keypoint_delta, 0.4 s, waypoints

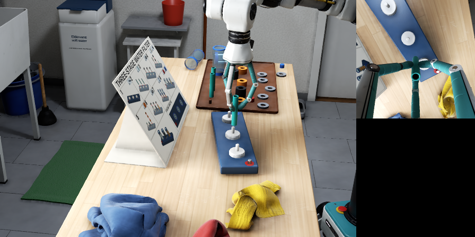R 171 657 1363, 0 100 1, 50 1 -87, 12, tips 0 -12 199, 11 7 199, -12 6 199. Base. Camera 1642, 0 46 89, 100 0 0

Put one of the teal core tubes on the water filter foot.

R509525449504501487492500509t500505498i493495497m507495497 B500500500
